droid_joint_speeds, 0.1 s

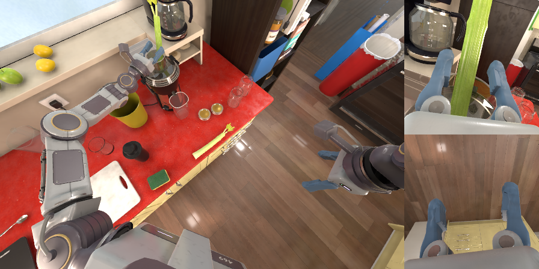R joints 168 29 42 107 70 -57 80, 337 -217 432, 8 4 -100, 95 -31 7, 72. L joints 98 47 41 58 -43 8 115, 646 367 361, 96 -22 17, -22 -97 -1, 44. Torso joints 662. Base. Camera 213 18 759, 34 12 -93, 33 -94 0

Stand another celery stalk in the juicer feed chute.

[0.00, 0.00, 0.01, 0.01, 0.00, 0.00, 0.01, 0.00, 0.37, 0.30, -0.17, 0.71, 0.01, 0.16, -0.31, 0.39, 0.000, 0.000, 0.000, 0.00]
